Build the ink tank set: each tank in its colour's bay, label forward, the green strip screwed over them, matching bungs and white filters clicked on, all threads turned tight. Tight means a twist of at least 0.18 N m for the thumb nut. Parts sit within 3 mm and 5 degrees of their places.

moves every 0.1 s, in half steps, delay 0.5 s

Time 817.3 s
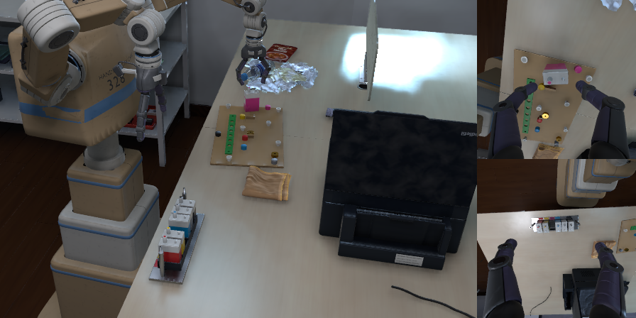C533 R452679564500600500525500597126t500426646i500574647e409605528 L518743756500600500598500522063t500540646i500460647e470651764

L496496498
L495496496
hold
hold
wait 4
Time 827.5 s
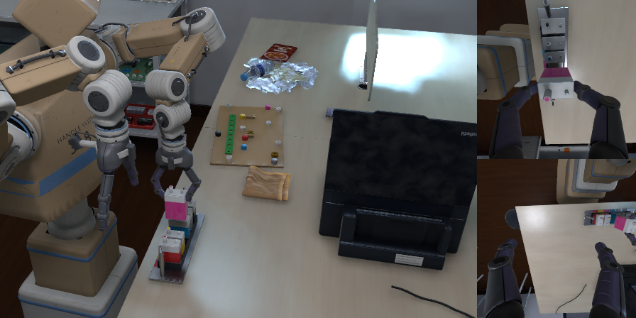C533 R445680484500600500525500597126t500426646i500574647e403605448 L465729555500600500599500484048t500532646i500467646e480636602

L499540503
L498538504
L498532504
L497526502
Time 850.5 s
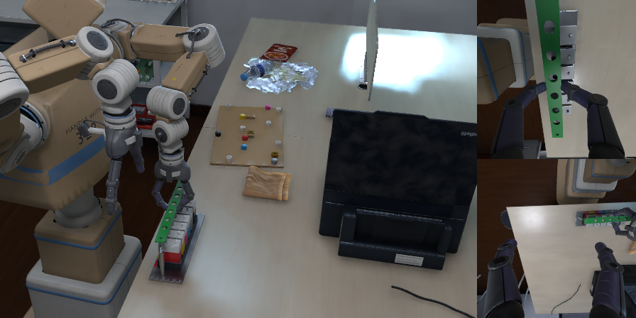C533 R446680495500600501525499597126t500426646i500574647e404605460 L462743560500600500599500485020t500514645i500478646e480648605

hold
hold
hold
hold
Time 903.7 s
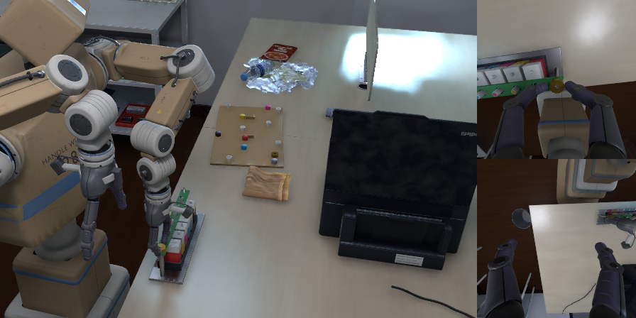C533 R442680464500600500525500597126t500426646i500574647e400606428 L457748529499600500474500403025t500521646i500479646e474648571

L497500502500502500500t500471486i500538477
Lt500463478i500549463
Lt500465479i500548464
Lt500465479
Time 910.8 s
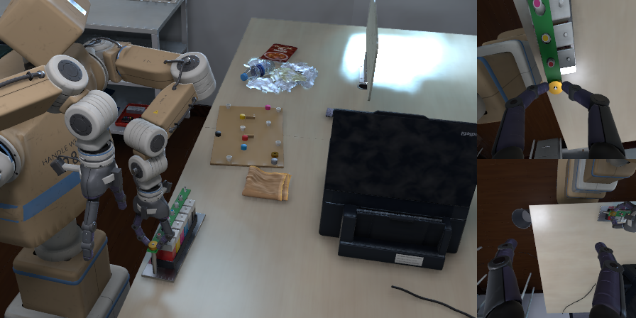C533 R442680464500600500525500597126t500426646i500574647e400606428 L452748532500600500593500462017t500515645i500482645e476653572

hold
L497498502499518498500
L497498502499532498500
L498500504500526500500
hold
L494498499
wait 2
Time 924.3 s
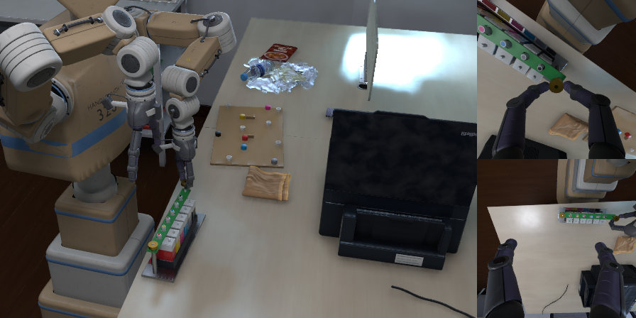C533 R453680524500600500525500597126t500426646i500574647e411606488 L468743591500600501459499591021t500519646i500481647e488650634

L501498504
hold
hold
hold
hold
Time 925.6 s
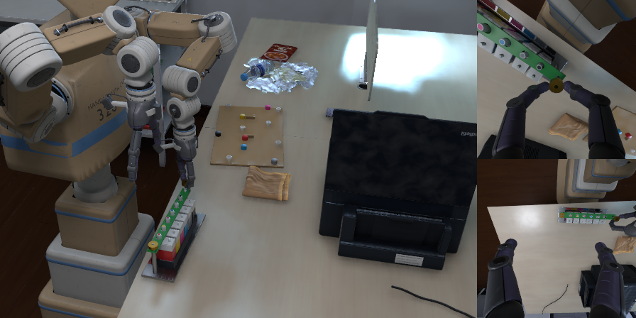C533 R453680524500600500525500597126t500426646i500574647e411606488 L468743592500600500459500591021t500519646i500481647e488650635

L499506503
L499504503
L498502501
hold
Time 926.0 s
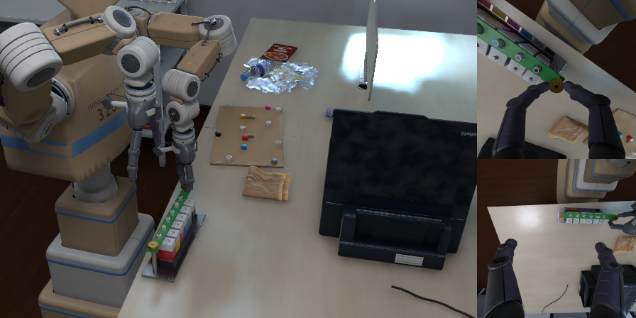C533 R453680524500600500525500597126t500426646i500574647e411606488 L467746592500600500459500591021t500519646i500481647e488652635

hold
L498500504499548498500t500493498i500509497e499484498
L498500504499598498500t500490496i500514494
L499498503500620500500t500488495i500517493
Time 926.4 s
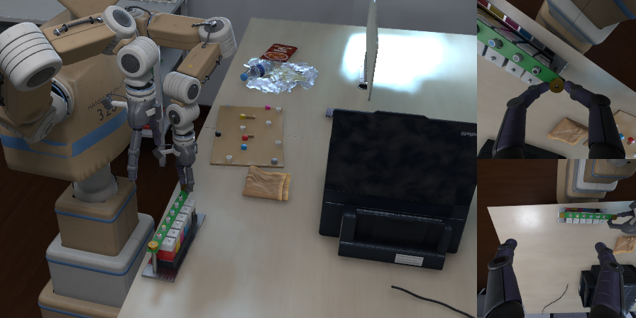C533 R453680524500600500525500597126t500426646i500574647e411606488 L467747592500600500459500591021t500519646i500482647e488654634

L498498504501622502500t500488495
L499498503500620500500e489472490
L499498503500620500500
L498498504500622500500
L498498504500620500500
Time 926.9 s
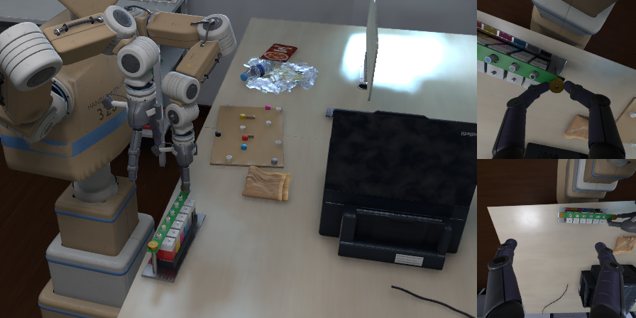C533 R453680524500600500525500597126t500426646i500574647e411606488 L467748592501600500491500600020t500519646i500482647e488651634

L499498503500620500500
L499498503500620500500
L501498504499622498500e495490496
L501498504499622498500e500500500
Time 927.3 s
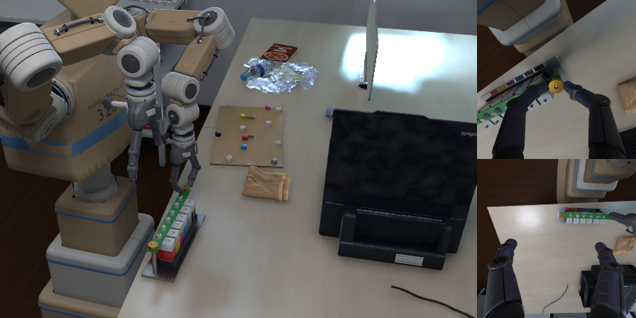C533 R453680524500600500525500597126t500426646i500574647e410606488 L467748592500600500572500569019t500518646i500482647e486646632

L501498504500620500500e500502500
L501498502500620500500e500502500
L501498502499620498500e499502498
L502498503499620498500e500502500
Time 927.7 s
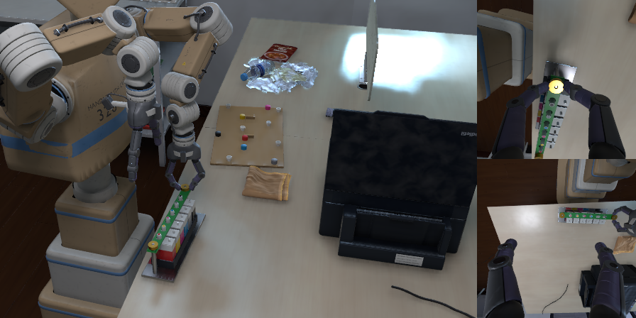C533 R453680524500600500525500597126t500426646i500574647e411606488 L467748592500600500599500489019t500518646i500482647e484642631

L502498503499624498500e500502500
L501498502500622500500e503506501
L501498502500620500500
L501498502499622498500e499502498
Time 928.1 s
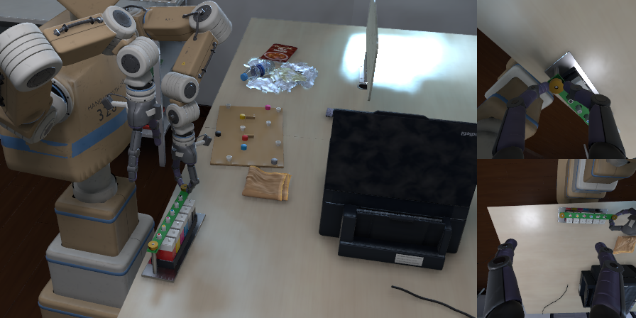C533 R453680524500600500525500597126t500426646i500574647e411606488 L467748592500600500554500416019t500518646i500482647e484642630

L501498502499620498500e500504500
L501498502500622500500e504508502
L500498500500622500500
L500498500499620498500
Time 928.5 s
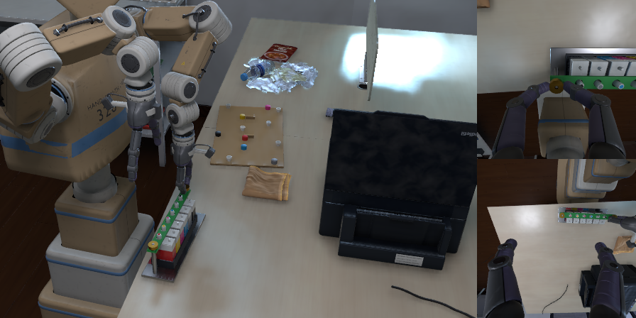C533 R453680524500600500525500597126t500426646i500574647e411606488 L467748592500600500470500405019t500518646i500482646e484642631

L500498500499622498500
L500498500500614500500
L500498500500570500500
L498498501498528501500
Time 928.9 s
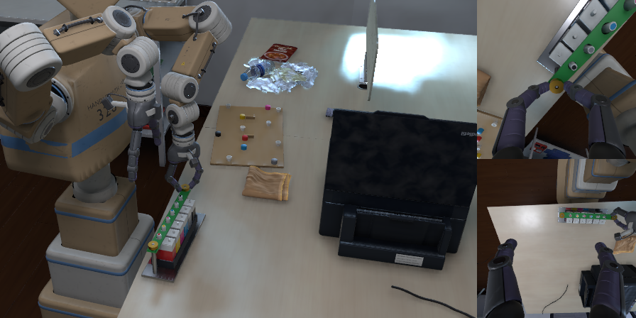C533 R453680524500600500525500597126t500426646i500574647e411606488 L467748592500600500407500464019t500519646i500483646e484642630

hold
hold
L498498501500498500500t500491497i500513496
L498498501500496500500t500497499i500504499
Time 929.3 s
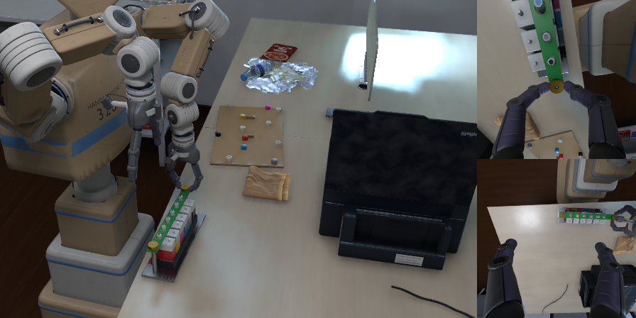C533 R453680524500600500525500597126t500426646i500574647e411606488 L467748592500600500412500547019t500519646i500483646e481638628

Lt500501500i500499500
L498498501500488500500t500503500i500497500
L498494501500450500500t500504500i500496500
L499488503499408498500
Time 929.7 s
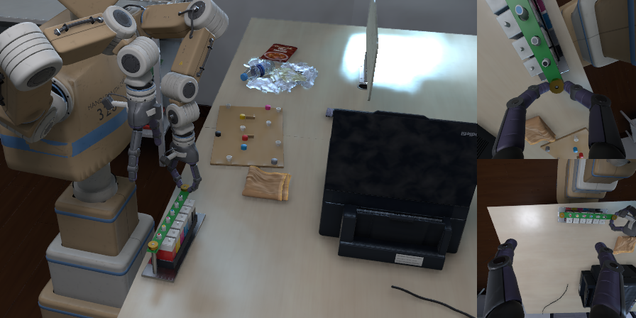C533 R453680524500600500525500597126t500426646i500574647e411606488 L467748592500600500419500558019t500519646i500483646e481638628

L499490503499386498500t500501500i500497500
L499496503500382500500
L498498504500380500500t500501500
L498498504500380500500t500501500
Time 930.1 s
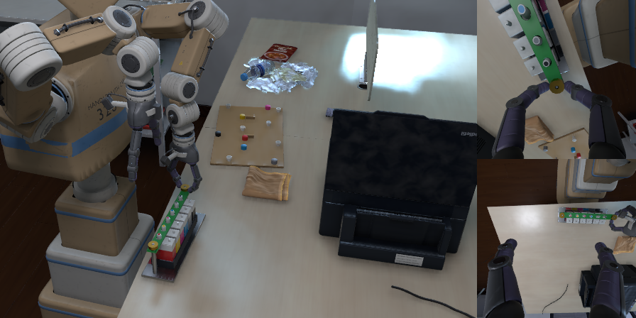C533 R453680524500600500525500597126t500426646i500574647e411606488 L467748592500600500416500554023t500521646i500481647e481638628

L498496501500380500500
L498498501500382500500
L498498501500380500500
L499498503500382500500
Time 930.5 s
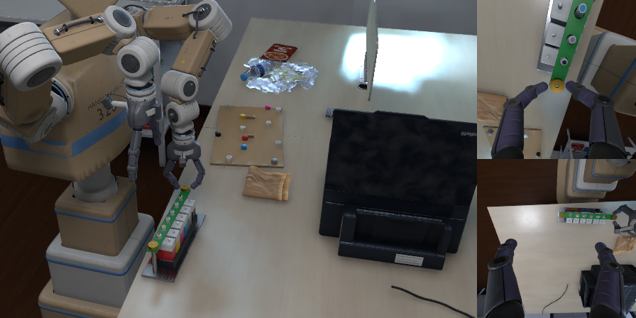C533 R453680524500600500525500597126t500426646i500574647e411606488 L467747592500600500402500482029t500523646i500478647e484642631

L498496504500382500500
L498498504500382500500
L498498501501382497500e502514499
L498498501502380499500e501498497
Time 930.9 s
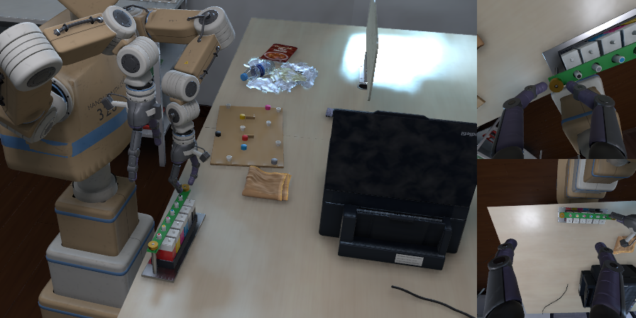C533 R453680524500600500525500597126t500426646i500574647e411606488 L467746592500600500451500413030t500524646i500477647e486647633

L498496501500380500500
L499496503500380500500e501496502
L498498504500380500500e500494500
L497498502500382500500e500500500
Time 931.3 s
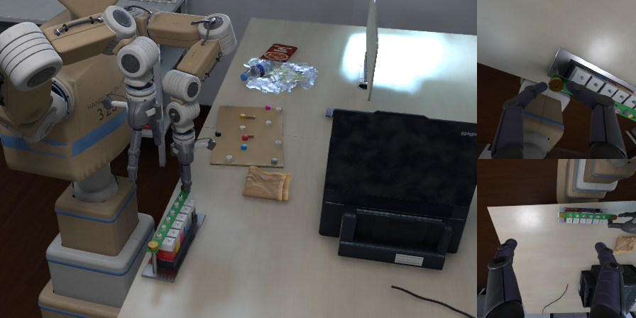C533 R453680524500600500525500597126t500426646i500574647e411606488 L467746592500600500534500406030t500524646i500477647e488652635

L498498501500380500500e500498500
L499496503500382500500
L499496503499382498500e500498500
L499498503500380500500e500500500
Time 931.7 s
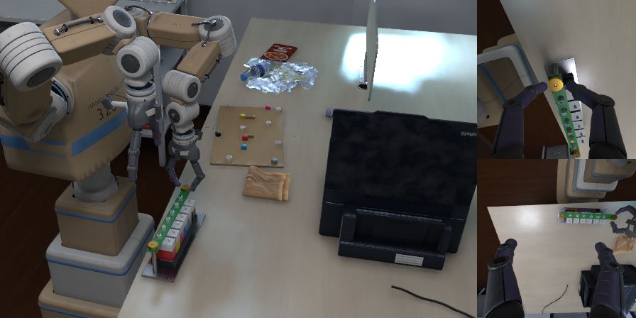C533 R453680524500600500525500597126t500426646i500574647e411606488 L468746592500600500594500466030t500524646i500477647e488652634

L498498501500380500500e499498498
L497498502500380500500e500502500
L498496504499380498500
L499496503500382500500e501500502
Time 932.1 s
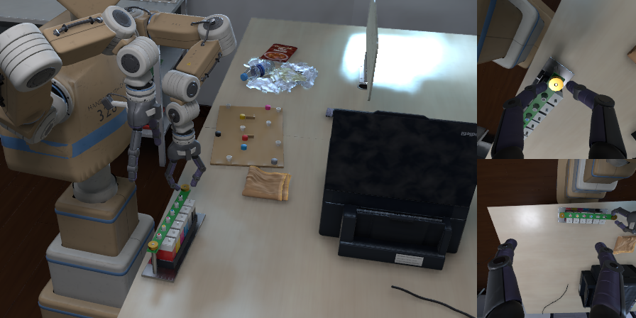C533 R453680524500600500525500597126t500426646i500574647e410606488 L467746592500600500587500550030t500524646i500477647e488652634

L499502503498380501500e497500499
L498506501499388498500
L498506504500430500500
L498500504500474500500
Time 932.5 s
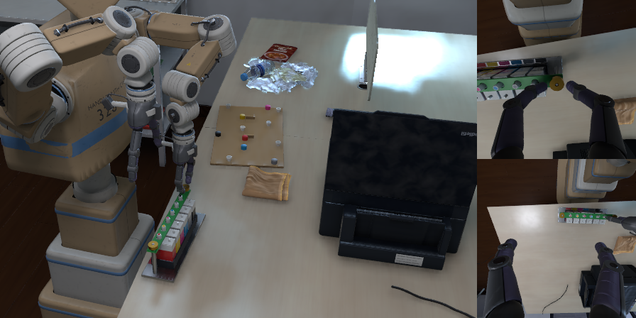C533 R453680524500600500525500597126t500426646i500574647e410606488 L467746592500600500518500598030t500524646i500477647e488652634

hold
L498498501
L498498501
hold
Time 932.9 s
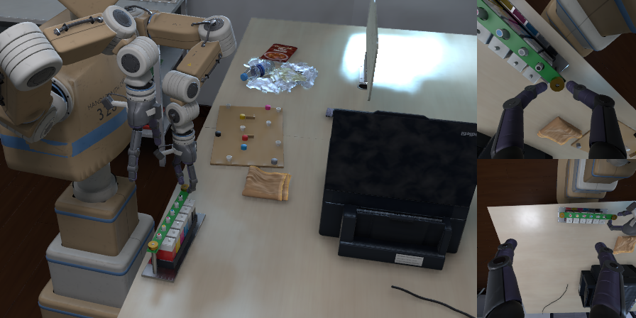C533 R453680524500600500525500597126t500426646i500574647e411605488 L468747592500600500438500578030t500524646i500477647e488654634

hold
hold
Lt500495500i500505500
L498498504500502500500
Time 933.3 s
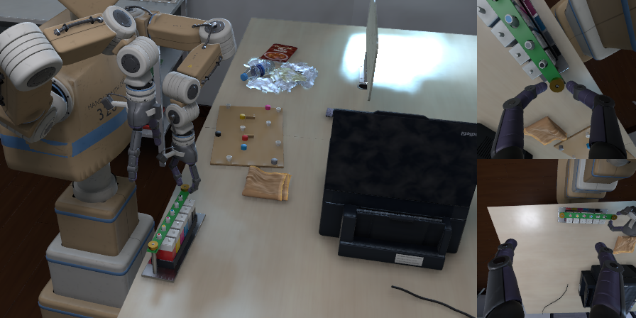C533 R453680524500600500525500597126t500426646i500574647e411606488 L467747592500600500429500570030t500524646i500477647e488655635

Lt500495500i500505500
L499498503498504501500t500501500i500505500
Lt500497499i500505498
L499498503500510500500t500491497i500512495
L497498502502550499500t500486495i500518492
L497498502499594498500t500486495e493480493
L499498503500614500500i500518493
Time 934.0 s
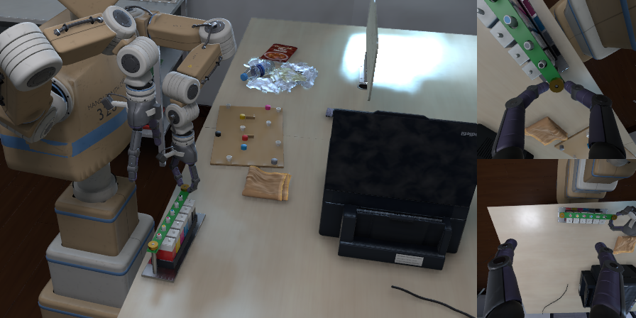C533 R453680524500600500525500597126t500426646i500574647e411606488 L467747592500600501430500571023t500520646i500480647e488655635

L499496503500618500500
L499496503500618500500e494478494
L499498503500622500500
L499498503500620500500e489474490
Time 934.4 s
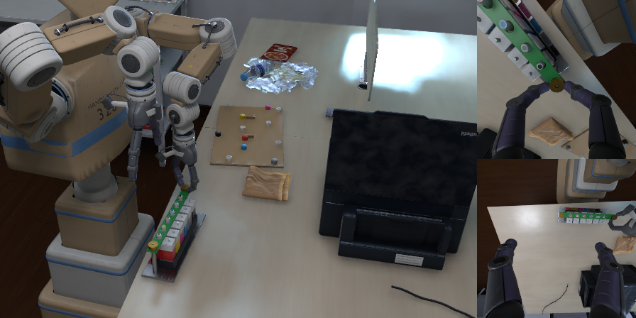C533 R453680524500600500525500597126t500426646i500574647e411606488 L467747592500600500442500582020t500519646i500483646e488654634

L499498503500616500500
L499496503500618500500
L499496503500618500500
L499498503500616500500
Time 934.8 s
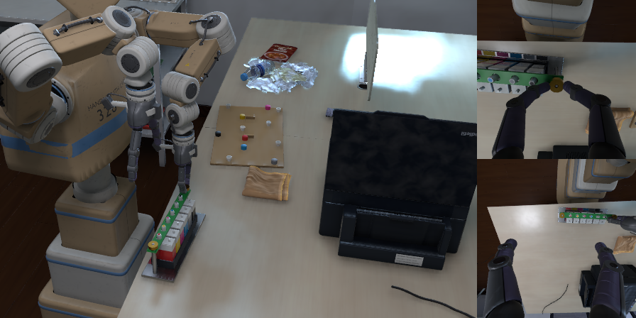C533 R453680524500600500525500597126t500426646i500574647e410606488 L467747592500600500523500597019t500518646i500482646e487649633

L499498503500616500500e494490494
L499498503499620498500
L499498503499622498500e500500500
L499498503500620500500
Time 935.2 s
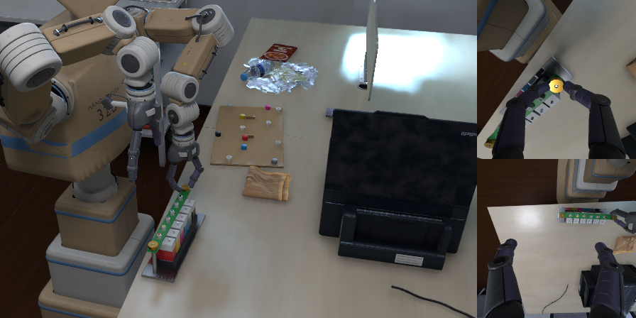C533 R453680524500600500525500597126t500426646i500574647e411606488 L467747592500600500590500544019t500518646i500482646e485644631

L499498503500618500500e505508504
L499498503499618498500
L499498503500618500500e500500500
L499498503500620500500
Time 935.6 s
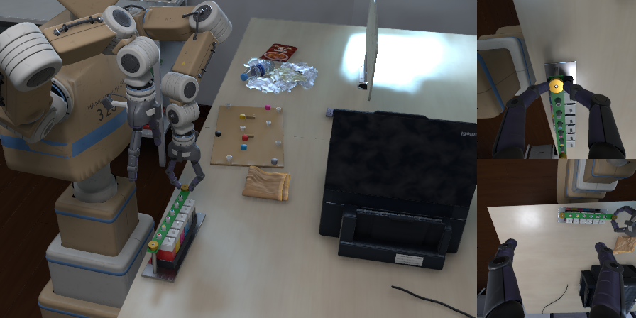C533 R453680524500600500525500597126t500426646i500574647e411606488 L467748592500600500592500461019t500518645i500482646e483641630

L499498503500620500500e500502500
L499498503499618498500
L499498503500618500500e504506502
L499498503500618500500
